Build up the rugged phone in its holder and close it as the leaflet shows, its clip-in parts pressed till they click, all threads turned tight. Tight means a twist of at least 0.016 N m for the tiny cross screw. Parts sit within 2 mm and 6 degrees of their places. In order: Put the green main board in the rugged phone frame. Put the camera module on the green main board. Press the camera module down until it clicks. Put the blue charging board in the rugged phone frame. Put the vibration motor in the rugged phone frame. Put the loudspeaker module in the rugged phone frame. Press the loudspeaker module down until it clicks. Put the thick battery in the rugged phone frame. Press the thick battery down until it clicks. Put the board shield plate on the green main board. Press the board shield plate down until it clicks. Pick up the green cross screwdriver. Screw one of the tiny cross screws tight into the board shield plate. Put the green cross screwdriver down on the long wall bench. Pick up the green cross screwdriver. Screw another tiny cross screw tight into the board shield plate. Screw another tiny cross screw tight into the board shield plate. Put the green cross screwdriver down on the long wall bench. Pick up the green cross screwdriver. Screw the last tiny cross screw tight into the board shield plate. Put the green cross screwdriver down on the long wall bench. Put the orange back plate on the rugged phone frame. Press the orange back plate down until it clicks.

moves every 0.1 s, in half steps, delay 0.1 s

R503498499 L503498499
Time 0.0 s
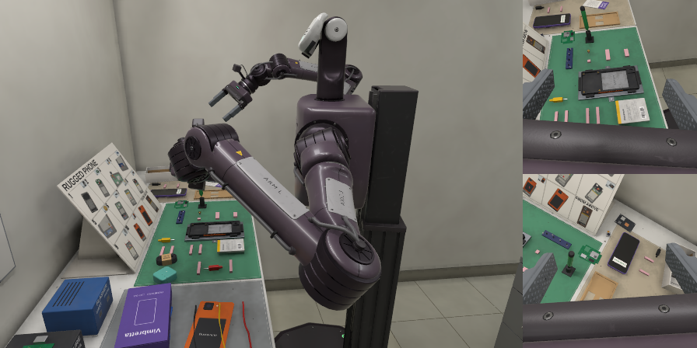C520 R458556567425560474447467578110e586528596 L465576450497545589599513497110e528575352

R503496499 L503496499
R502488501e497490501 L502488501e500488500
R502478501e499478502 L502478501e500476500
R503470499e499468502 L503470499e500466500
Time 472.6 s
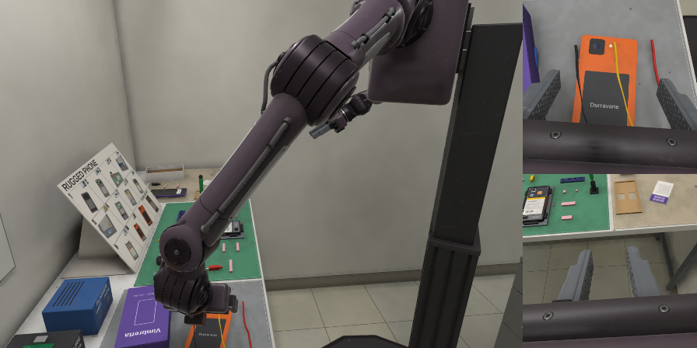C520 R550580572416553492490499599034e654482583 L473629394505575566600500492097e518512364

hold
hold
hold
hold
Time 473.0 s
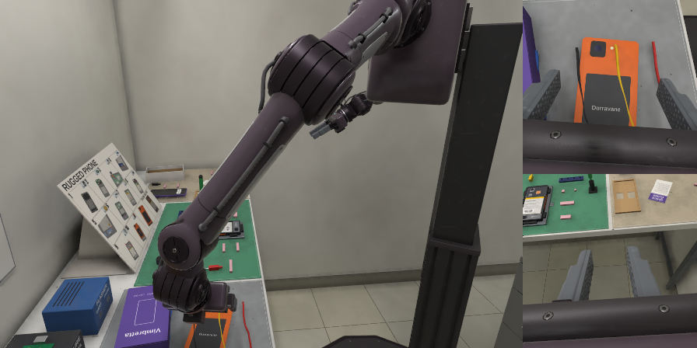C520 R549580573416553492490499599034e654482583 L472629394505575565600500492097e518512364

L507514498
L506528500500502500500
L504532501e489526524
R499500502 L502526501e491520518
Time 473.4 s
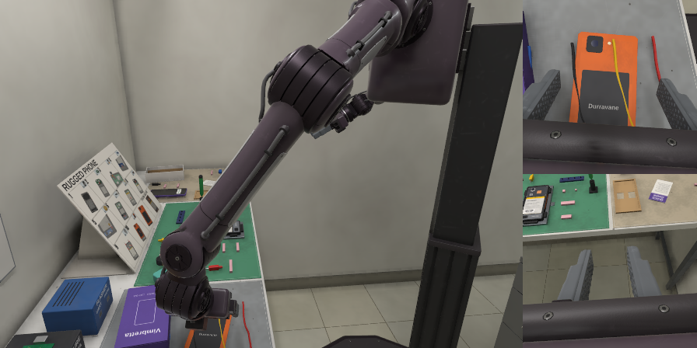C520 R549580573416553492490499599034e654482583 L473634394506575565600499491097e516516367

L502514501e496512509
L503504499499500502500e499504504
hold
hold
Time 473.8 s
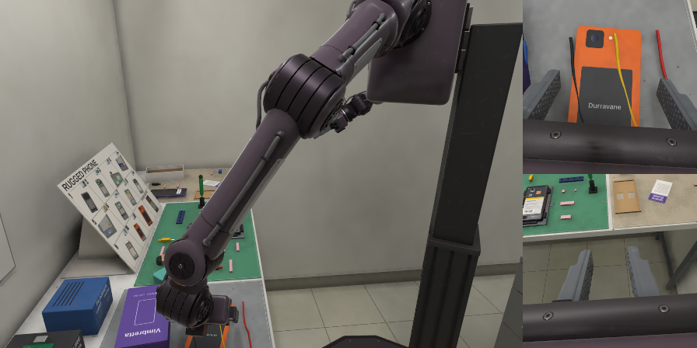C520 R549580573416553492490499599034e654482583 L473636394506575565600500491097e516518369

hold
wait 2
L499510502500498500496
L496522505500498500494
L499526504
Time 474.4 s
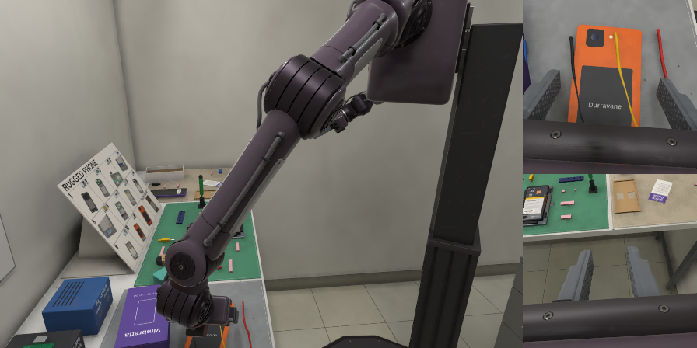C520 R549580573416553492490499599034e653482583 L473638394505576565600500492097e516521371

L499524502
L502514501499498502500
L502504501
hold
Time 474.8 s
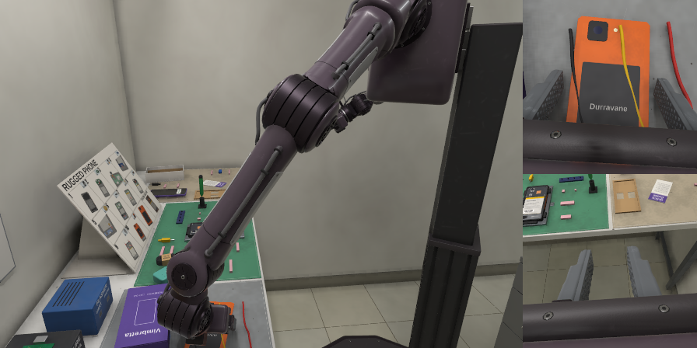C520 R549580573416553492490499599034e653482583 L472642395504576565600500493091e516524374

L502498501
hold
hold
L502498501500500500497
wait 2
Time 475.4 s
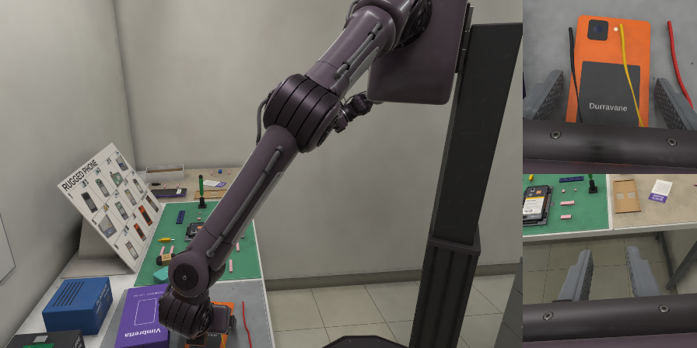C520 R549580573416553492490499599034e653482583 L472642395504576565600500493091e516524374

hold
L503498499500500500497
hold
L502498501500500500497
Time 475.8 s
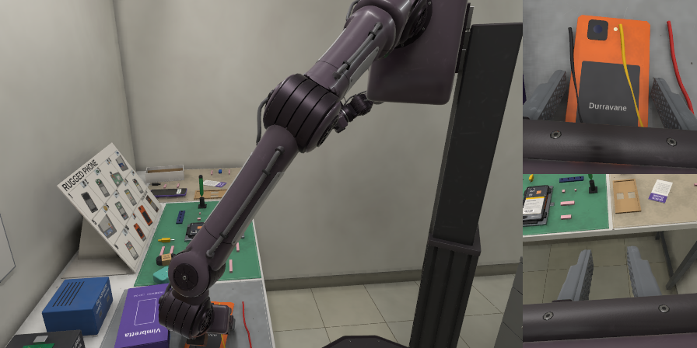C520 R549580573416553492490499599034e653482583 L472642395504576565600500493085e516524374

hold
L502498501500500500497
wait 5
L502498501
L500496504
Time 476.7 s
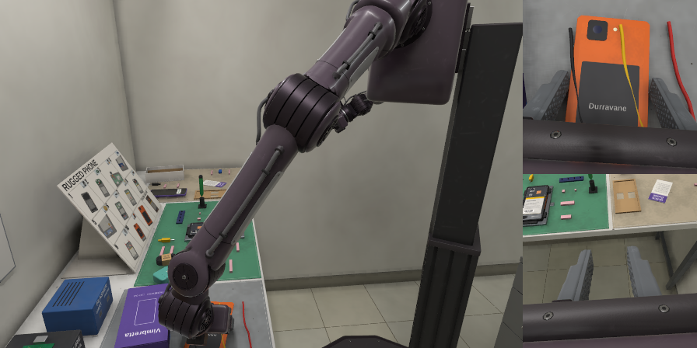C520 R549580573416553492490499599034e653482583 L472642395505576565600500493081e516524374

L497496518
L494498532
L494498538
L493498542
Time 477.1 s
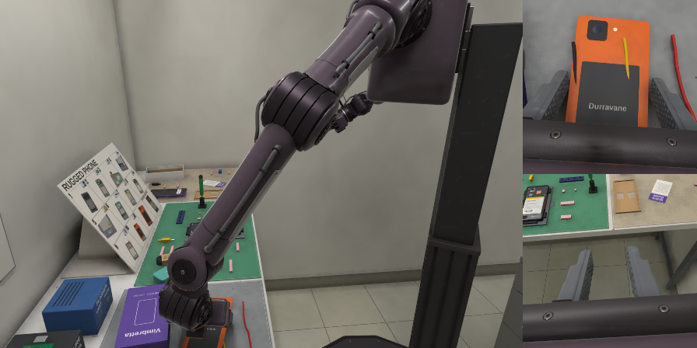C520 R549580573416553492490499599034e653482583 L471642401505576565600500493081e515523374

L492496544502500501500
L496496545504500500500e489496507
L498490551509500499500e491498507
L501486556513500500500
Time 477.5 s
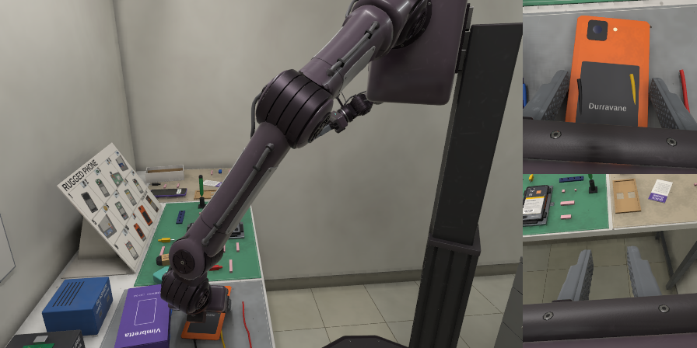C520 R549580573416553492490499599034e654482583 L469641412505573568600500493081e513523375

L507488562513500500500
L509488567511500500500
L509490567506500500500
L508492569
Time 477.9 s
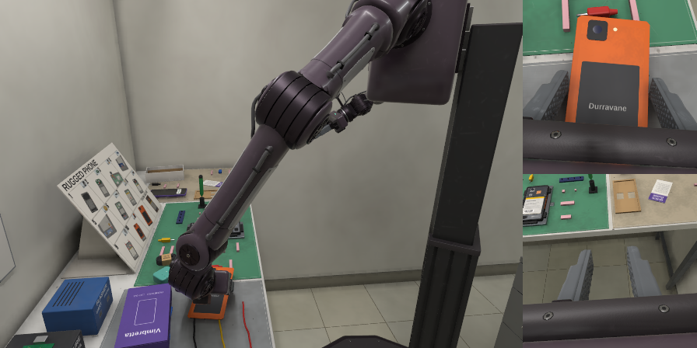C520 R549580573416553492490499599034e654482583 L471638426505568573600500493081e513523376

L507480562502494501500
L503470550500486500500
L498478544498476499500
L493488547498468499500
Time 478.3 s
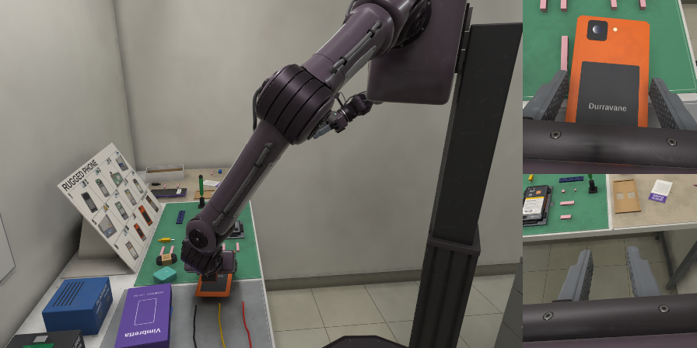C520 R549580573416553492490499599034e654482583 L471634439497568573600500504081e514521372

L491494548498464499500
L489494547498464499500
L491494548498464499500
L490496545498464499500
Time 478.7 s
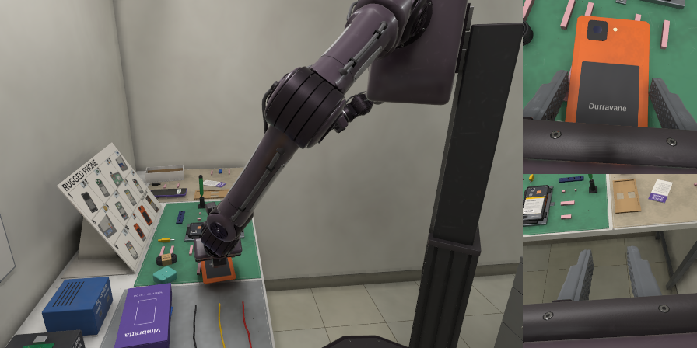C520 R549580573416553492490499599034e654482583 L468633450478570568595500531081e517523371

L492496544498464499500
L491494546498464499500
L492494544498464499500
L492494544498464499500
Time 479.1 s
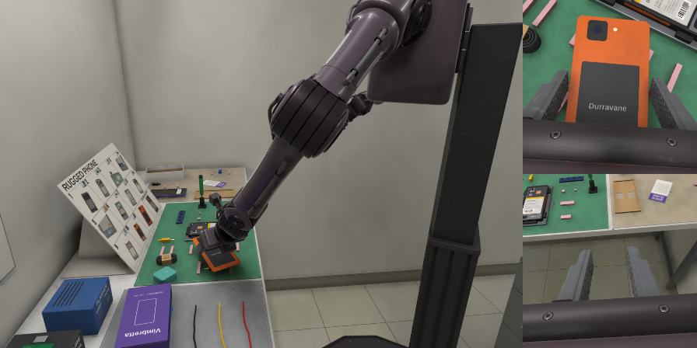C520 R549580573416553492490499599034e654482583 L466632459463571560585499553081e518526373

L492496544498464499500
L492496544498464499500
L493494542498466499500
L495494543498466499500
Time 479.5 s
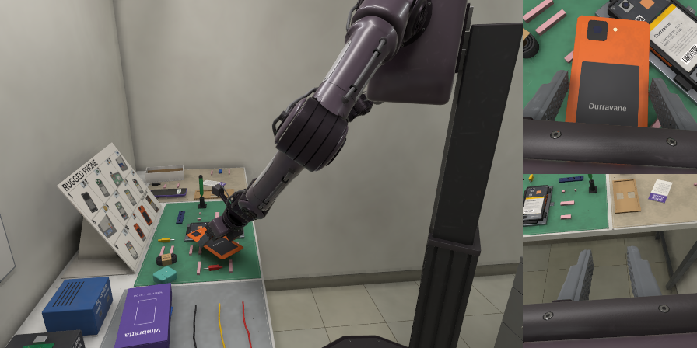C520 R549580573416553492490499599034e654482583 L464632470447572545564500577081e521535380

L493494542498464499500
L493496542499464497500
L495496543499464497500
L495494543501464498500
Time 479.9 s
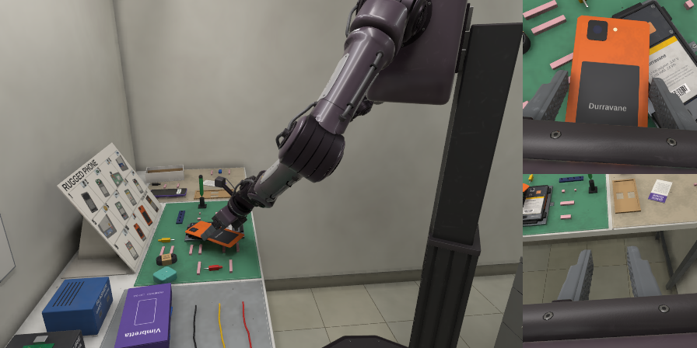C520 R549580573416553492490499599034e654482583 L462631478439573530544500590081e522542388

L495492541501464498500
L495494541498464499500
L495494541498464499500
L495494541501464498500
